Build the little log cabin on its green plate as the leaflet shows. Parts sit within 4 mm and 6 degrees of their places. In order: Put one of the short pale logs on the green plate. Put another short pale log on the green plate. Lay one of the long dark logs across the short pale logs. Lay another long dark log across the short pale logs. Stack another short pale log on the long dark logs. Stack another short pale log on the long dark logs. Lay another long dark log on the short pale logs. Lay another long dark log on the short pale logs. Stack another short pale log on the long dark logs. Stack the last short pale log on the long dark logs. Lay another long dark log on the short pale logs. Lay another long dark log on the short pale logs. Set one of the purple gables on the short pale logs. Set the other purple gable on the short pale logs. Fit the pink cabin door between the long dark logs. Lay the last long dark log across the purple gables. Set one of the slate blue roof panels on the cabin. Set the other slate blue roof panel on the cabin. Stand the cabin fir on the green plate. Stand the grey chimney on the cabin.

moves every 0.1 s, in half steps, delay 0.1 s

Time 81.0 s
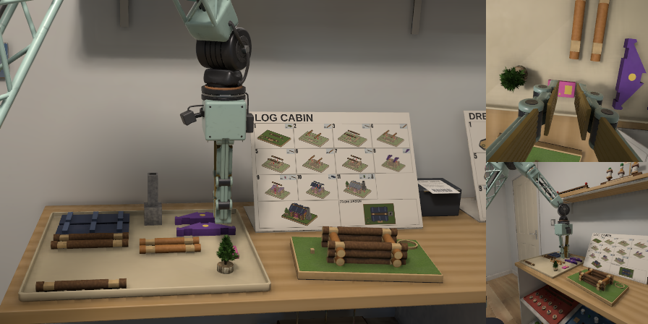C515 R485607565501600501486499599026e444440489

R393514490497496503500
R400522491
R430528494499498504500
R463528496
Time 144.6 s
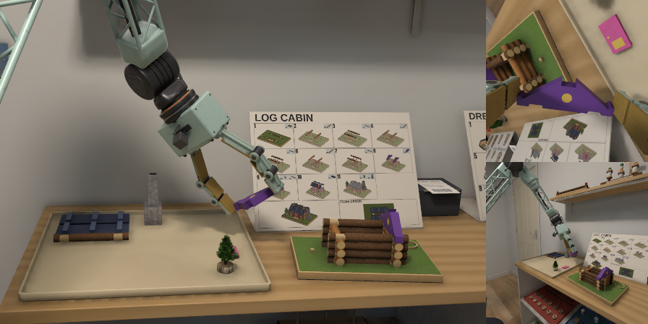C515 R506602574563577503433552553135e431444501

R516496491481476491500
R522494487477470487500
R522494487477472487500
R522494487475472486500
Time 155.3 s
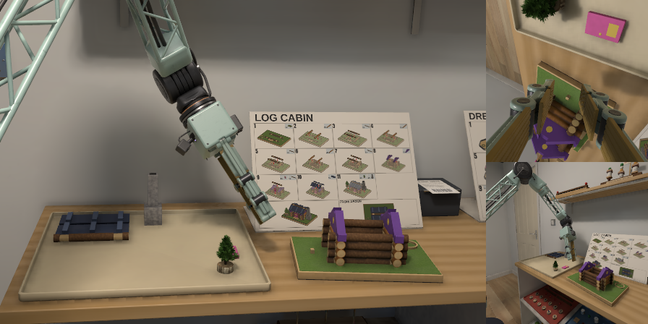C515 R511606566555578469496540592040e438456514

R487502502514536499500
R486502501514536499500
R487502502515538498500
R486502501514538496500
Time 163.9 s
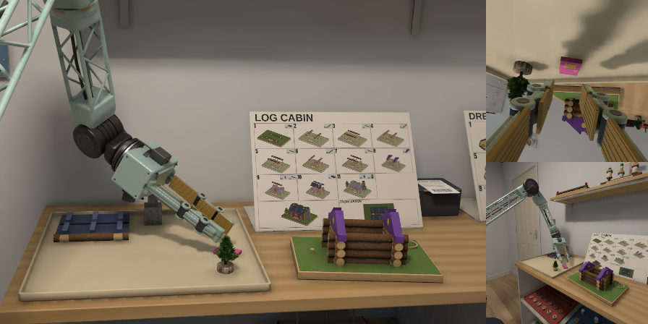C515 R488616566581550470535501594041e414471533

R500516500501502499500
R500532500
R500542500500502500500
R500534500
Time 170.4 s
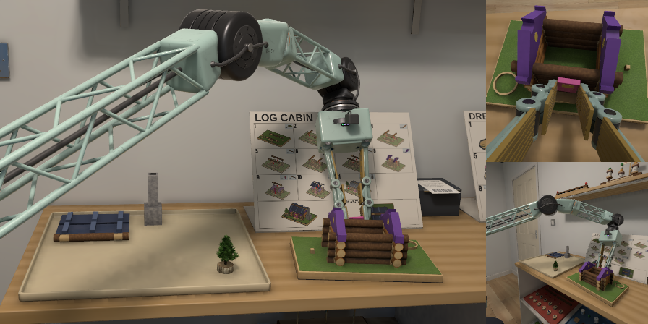C515 R565613582507585447400506497031e491519533

R507510495508502515500
R503508500
hold
hold
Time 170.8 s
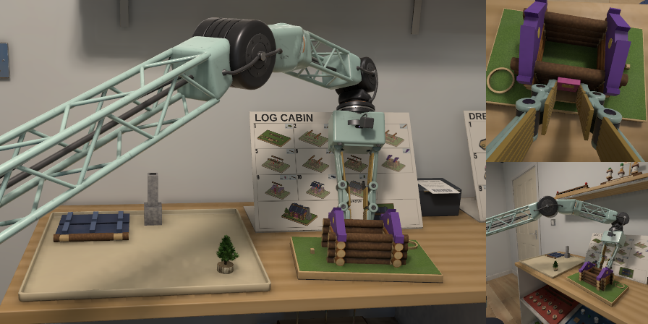C515 R566614582500587450400499498031e495522531

hold
R500500500500500500510
hold
hold
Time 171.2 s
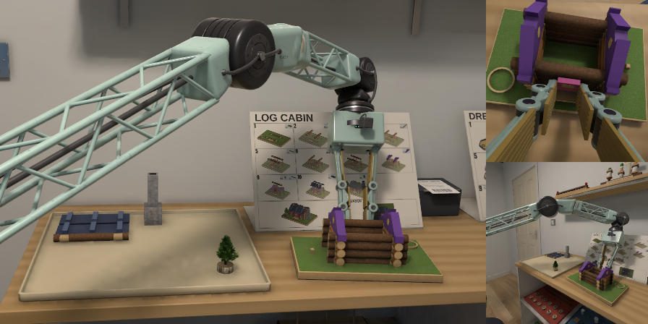C515 R566614582501587450400500498031e495522531

hold
hold
hold
hold
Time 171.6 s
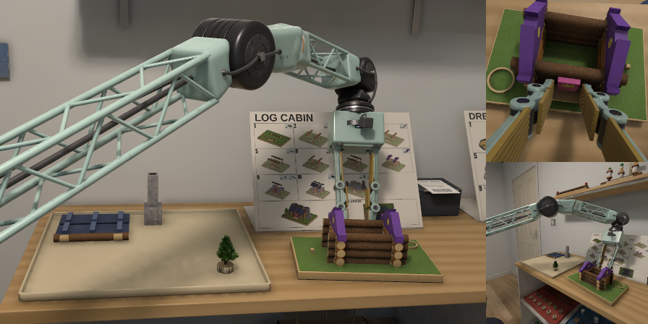C515 R566614582501587450400499498041e495522531

hold
hold
hold
R499486507
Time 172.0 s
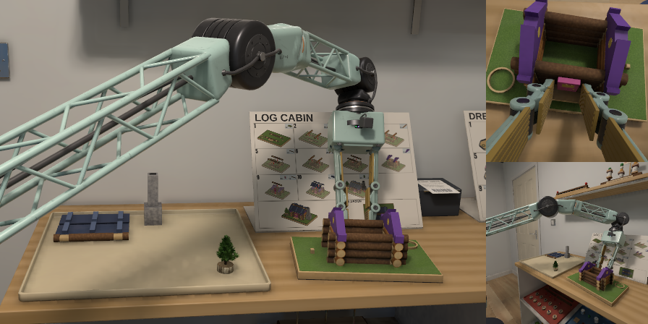C515 R566614582501587450400499498041e495522531

R495468517
R473450521
R447444517501498501500
R425452508503498500500
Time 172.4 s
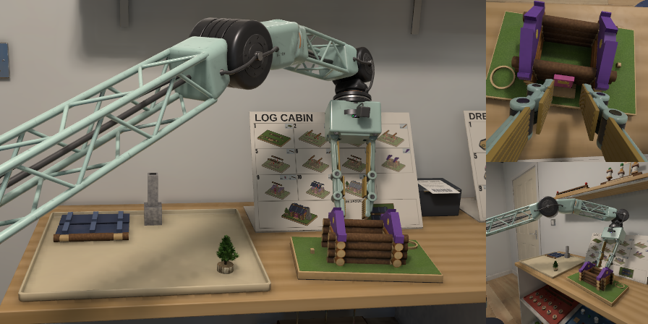C515 R560606585500587450400499498041e491518532

R416470497506498500500
R409484491508498500500
R399486490513498501500
R392488492516498503500
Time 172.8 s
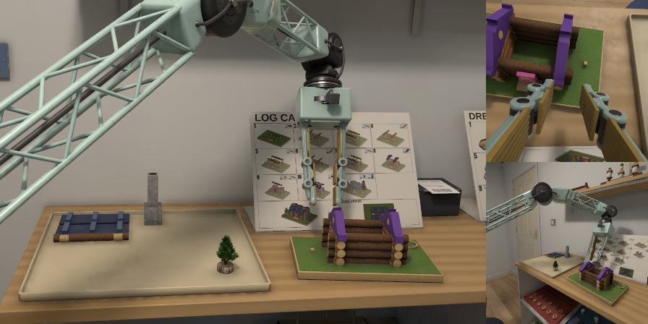C515 R542601584503589455400501495041e478493527

R390492490516498503500
R389494489516498503540
R386496489516498503540
R388498490514498505540
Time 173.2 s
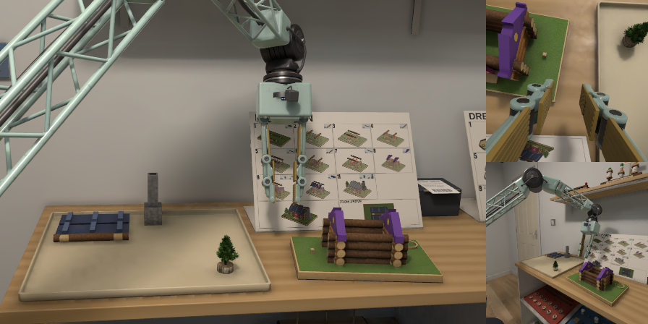C515 R518601582504593464400502493047e463472518

R386500492516496506540
R388502493516496506540
R386500492514498505540
R389504495514498505540
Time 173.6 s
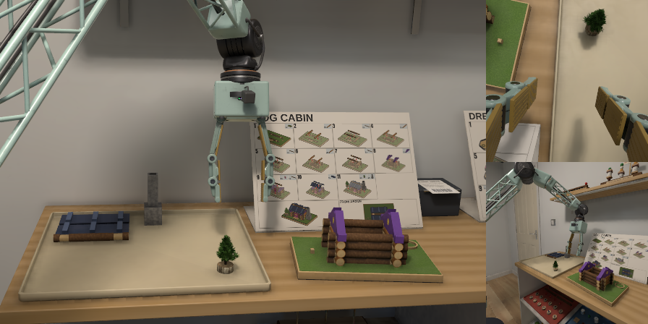C515 R495601580504597474401502490104e449457510

R388506493514498505540
R388506493514496505540
R388506493513496506538
R388508493515498508500
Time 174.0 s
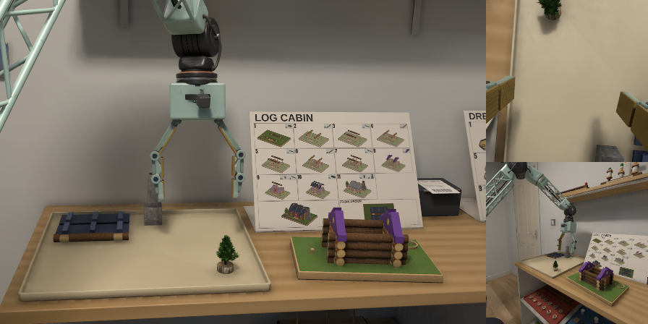C515 R471603578504599484401502487162e436447503

R389510495515498508500
R388512496514496505500
R388514496514496505500
R388516496513496506500
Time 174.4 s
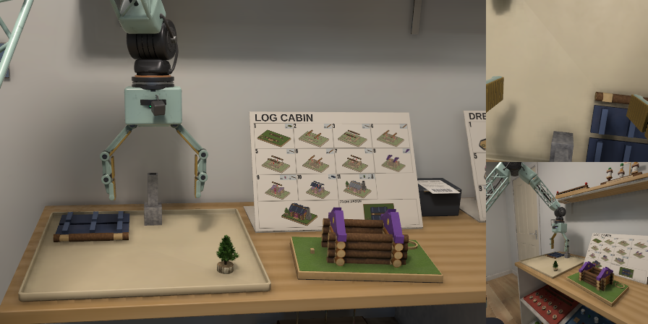C515 R448605577503600494401502484171e424441497

R389518497510498507500
R392528497506498505500
R397538498503500505500
R416546500
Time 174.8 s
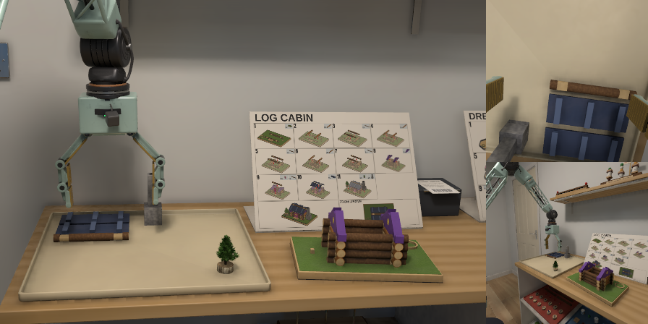C515 R425611575502600500401502484171e414439497

R450546501
R480536501
R495524503
R499512501
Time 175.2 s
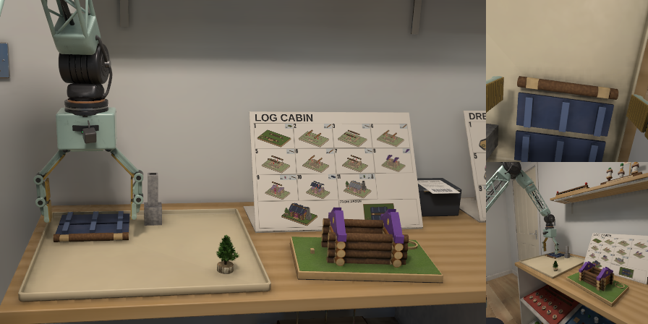C515 R418618575501600500401501484171e411442502

hold
hold
hold
R500520500
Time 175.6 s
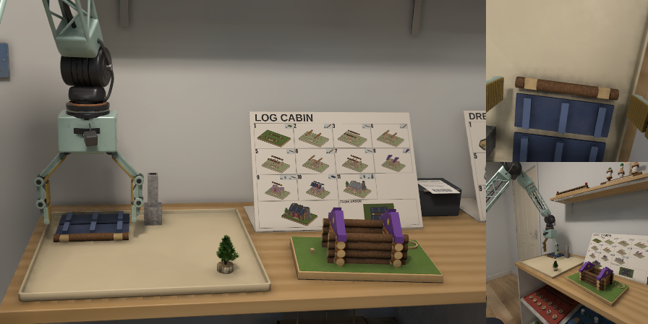C515 R419619575500600500401500484171e411442502

R500540497
R500552497
R500544497
R500526500503498500500
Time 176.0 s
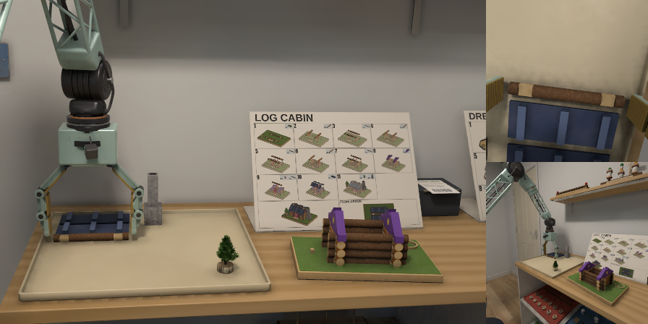C515 R419628575500600499401500484171e412447508

hold
hold
R500498500500500500484
R500500500
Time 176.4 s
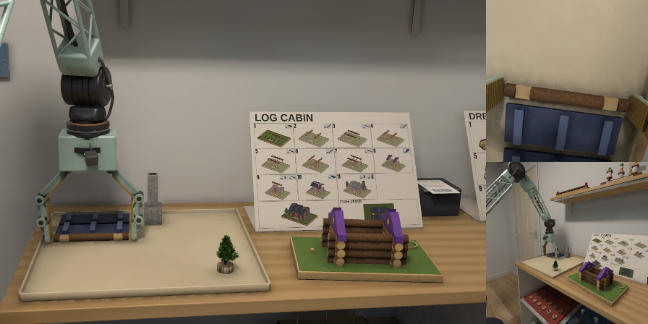C515 R419629575500600500401500483171e412447508

hold
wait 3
R500500500500500500493
hold
R500500500500500500504
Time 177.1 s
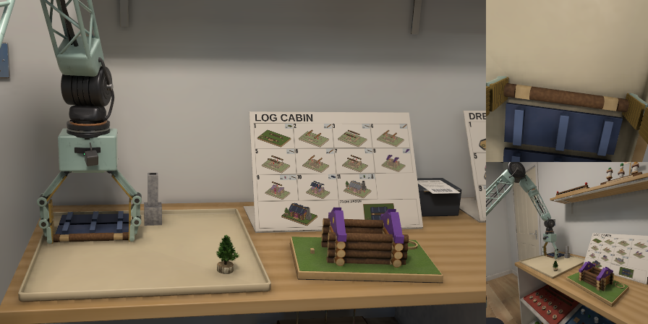C515 R419629575500600500401500483161e412447508

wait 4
R500482500
R503462500
R517434499
R537420498
R565420494499502501500
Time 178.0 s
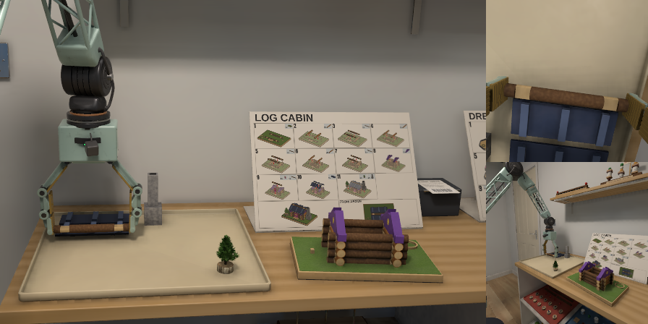C515 R421620575500600501402500483161e413441500

R589436494499504499500
R604454492499504499500
R609462490499504499500
R611472490499504499500
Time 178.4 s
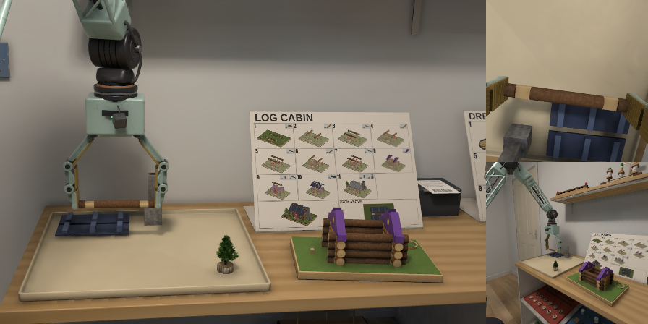C515 R439606573499600501401499485161e423437492

R613478491498504496500
R613480491498504496500
R614482490498504496500
R614486490498504496500
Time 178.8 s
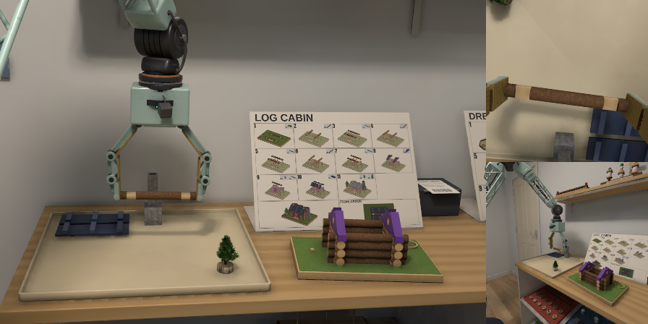C515 R462601571498600500401498487161e434437489

R614488490500504494500
R614490490500504494500
R616490491501504496500
R616492491500504497500
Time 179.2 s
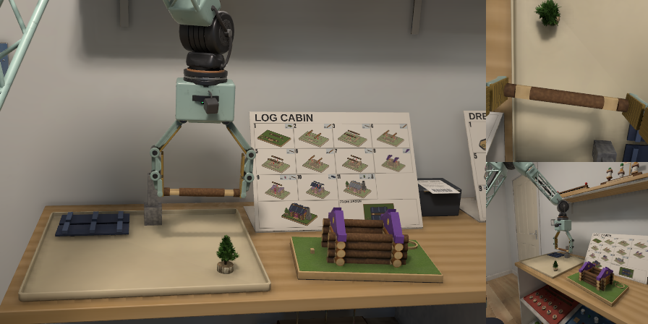C515 R485598569499600500401499490161e445440488

R617494490500506497500
R617496490
R617496490500504494500
R616496491500504494500
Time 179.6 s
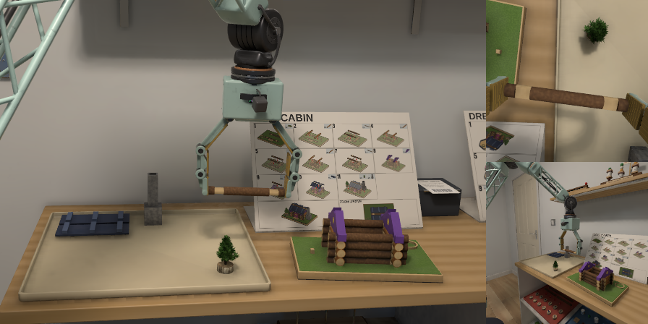C515 R509597567498600500400498493161e458444487

R616498491498504496500
R616498491500504497500
R616502491501504496500
R615502488501504496500
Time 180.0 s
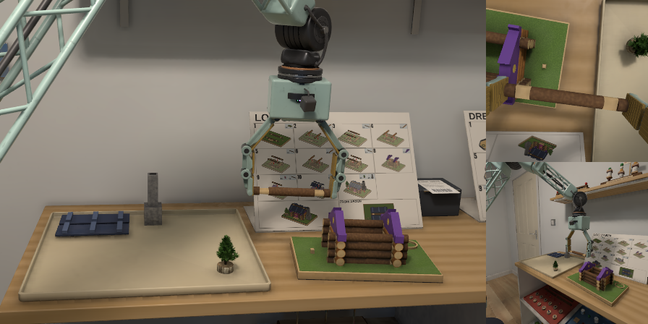C515 R533596565498600500400498496161e471451488

R616504491501504496500
R614506490
R607510491
R579518493500502494500
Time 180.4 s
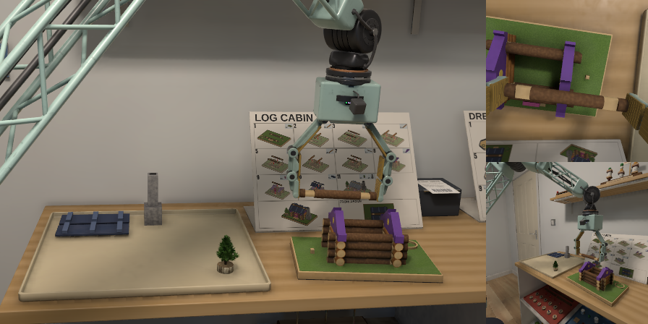C515 R556596563498600500400498497161e485460488

R545522498
R521518500
R511510499
R504506501
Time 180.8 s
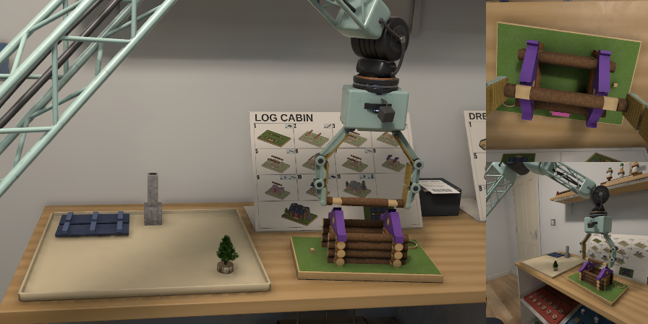C515 R566599562500600500400500498161e488463489

R503504500
hold
hold
hold
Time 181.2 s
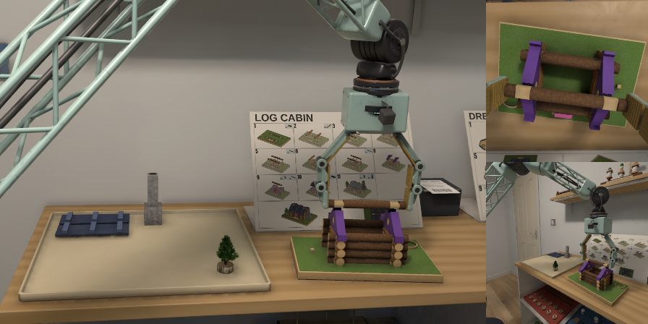C515 R566600562500600500400500498161e488463489

R500506500
R500514500
R500518500
R500516500
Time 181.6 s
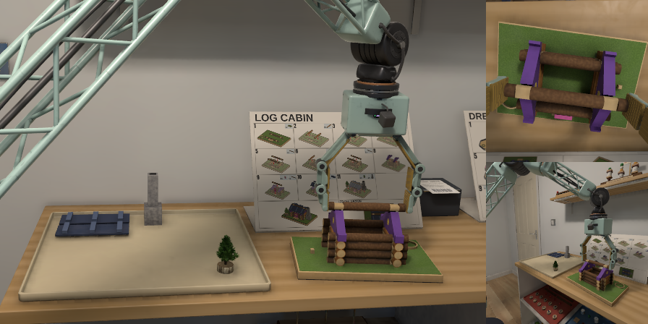C515 R566603562500600500400500498161e489464490

R500510500
hold
hold
R500500500
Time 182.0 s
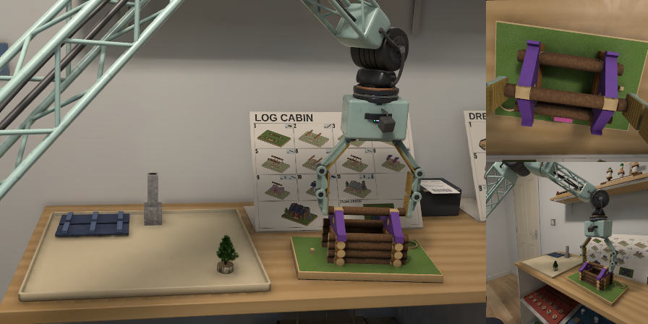C515 R566604562500600500400500498161e489465490

hold
hold
R500500500501500501510
hold
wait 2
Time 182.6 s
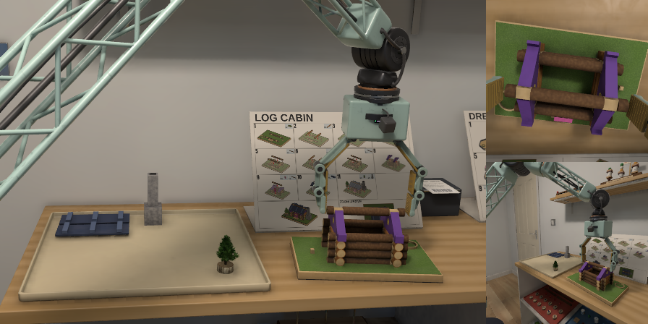C515 R566604562500600501400500498171e490465490

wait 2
R500482500
R494466500
R463460505
R430470512
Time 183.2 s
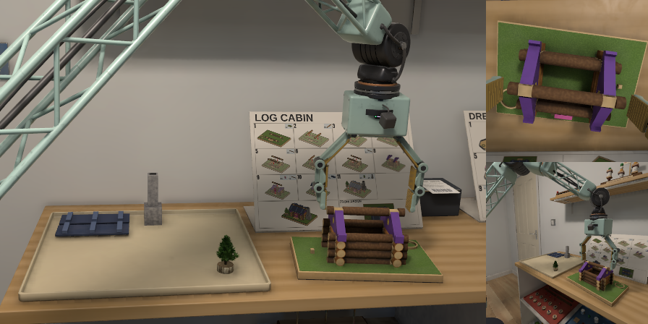C515 R565599562500600501400500498171e487462489

R403482518499498499500
R392490519500496500500
R388500520
R388502517500496503500
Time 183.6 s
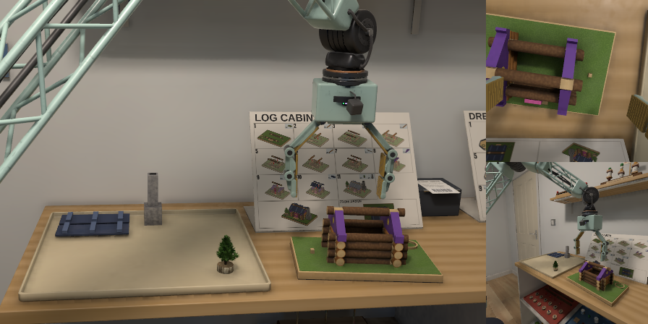C515 R545596566501600501400501497171e473453488

R386504519502496504500
R389504519502496504460
R389504519502496504460
R388506520502496504460
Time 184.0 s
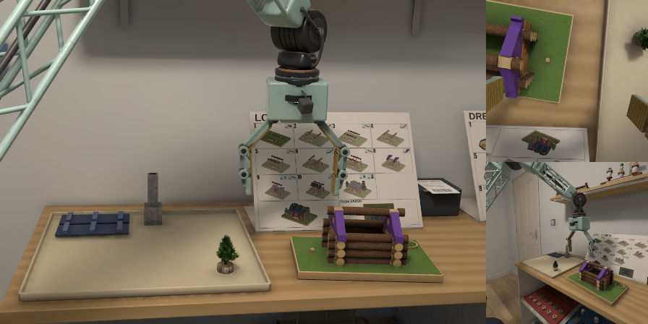C515 R522597569501600502400501494171e460446489

R388506520502496504460
R388506520502496504460
R389506519502496504460
R389506519503496503460
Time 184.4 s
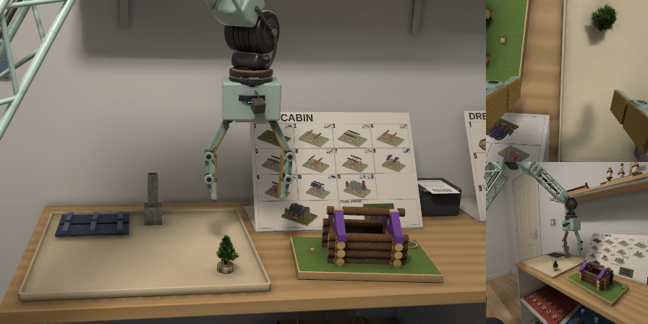C515 R498598574501600504400501492127e448442489

R391508520502496504460
R389506519502496504460
R389510519502496504460
R388510520504496504460
